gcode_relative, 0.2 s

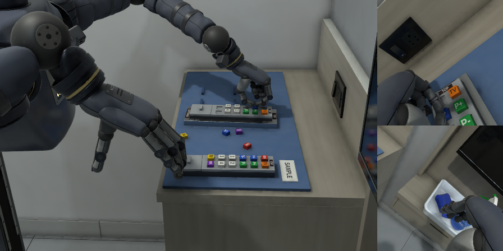R 318 -347 261, 0 0 -100, 100 0 0, 96, tips 15 -12 123, 21 106 124, 4 106 125, -13 107 122, -28 104 102. L 577 283 44, 4 -1 -100, -99 9 -4, 0, tips 17 -37 106, 19 -51 108, 6 -43 74, -10 -40 66, -21 -39 60. Base. Camera 403 -959 643, -1 89 -47, 100 0 -3

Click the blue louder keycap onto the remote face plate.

T2 G91 G1 X-1.5 Y-0.5 Z-10.5 A0.0 B0.0 C0.0 S0.4
T2 M100 (thumb) 0.0 -2.5 -0.2
